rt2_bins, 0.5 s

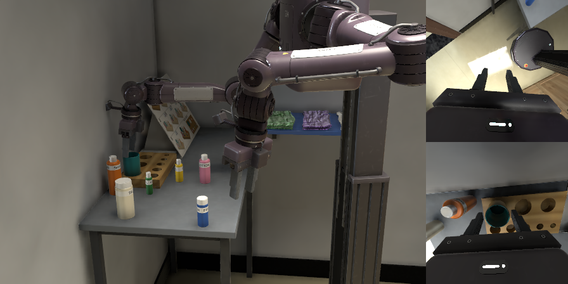R 621 -264 120, 14 -3 -99, -23 -97 0, 64. L 306 360 233, 11 -13 -98, -76 -65 0, 41. Base. Camera 440 1358 688, -7 -94 -32, -100 8 -2

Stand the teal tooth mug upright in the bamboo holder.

0 129 128 127 128 128 128 126 128 128 128 128 128 128 160 128 128 128
